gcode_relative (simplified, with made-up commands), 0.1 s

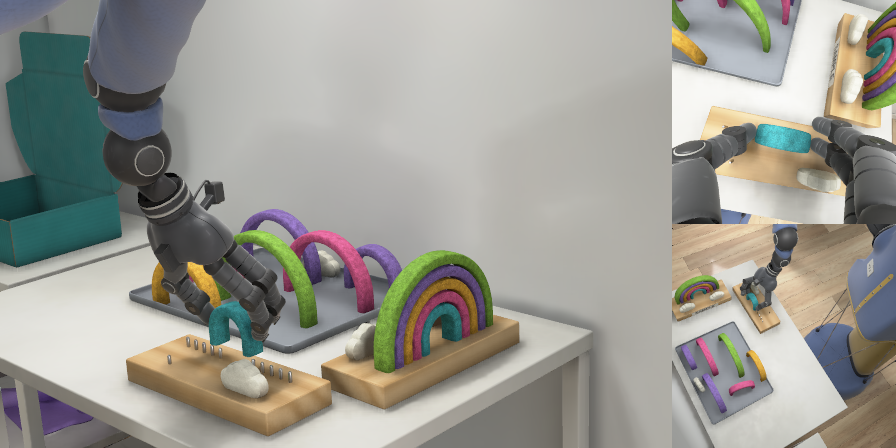R 626 -66 897, 42 19 -89, 54 -84 7, 72, tips 0 -48 176, 15 46 178, -15 47 178. Camera 280 -1357 1389, 34 90 -27, 93 -37 -6

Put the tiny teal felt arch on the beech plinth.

G91 G1 X0.2 Y-0.1 Z-0.6 A0.0 B0.0 C0.2 S70.3
